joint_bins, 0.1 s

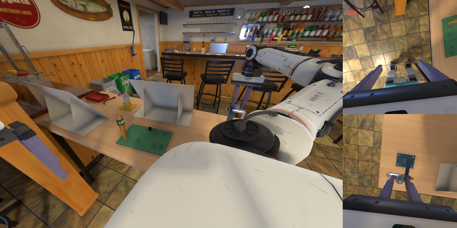R joints 73 134 -74 74 101 -97 -151, -4 -737 1075, -1 1 -100, 100 4 -1, 37. L joints 118 8 -88 90 118 -96 84, 372 -32 1156, 0 0 -100, 0 -100 0, 128. Torso joints 407. Base. Head -66 34. Camera 106 -81 1394, 34 -75 -57, -91 -41 0

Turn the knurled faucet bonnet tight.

128 128 128 128 128 128 128 0 128 128 128 128 128 128 128 255 128 128 128 128 128 128
